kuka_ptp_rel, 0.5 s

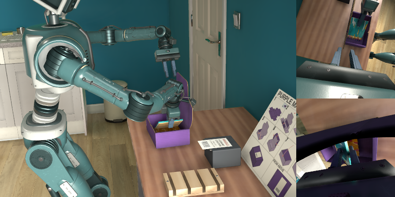R joints 59 28 -77 88 79 -65 52, 465 -17 841, -1 46 -89, 3 -89 -46, 23. L joints 77 51 -74 89 104 -75 -53, 517 191 997, 5 -50 -86, -100 -5 -3, 26. Torso joints 417. Base. Camera 152 -1653 1520, 13 94 -32, 99 -15 -5

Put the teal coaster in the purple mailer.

R: PTP_REL {A1 -1.52, A2 0.30, A3 -0.22, A4 -1.39, A5 -0.47, A6 1.40, A7 -1.75}
R: GRIP(28.3)
L: PTP_REL {A1 0.03, A2 0.09, A3 0.01, A4 0.22, A5 -0.03, A6 0.03, A7 0.13}
